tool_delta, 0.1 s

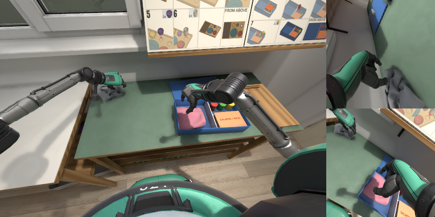R 100 392 305, -17 98 -3, -22 -1 98, 32, tips 15 15 124, 15 79 125, 6 43 75, -10 41 65, -21 39 60. L -262 498 519, -16 87 46, -95 0 -31, 28, tips 15 -17 124, 15 -77 125, 6 -44 74, -10 -40 66, -22 -39 60. Base. Head -8 49. Camera 567, 1 81 59, 100 -1 0

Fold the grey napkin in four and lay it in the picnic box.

R500500500t500499500i500500500m500500499r500500499l500500500 L500501500500499501501t500500500i500500500m500500500r500500499l500500500 B500500500 E499499
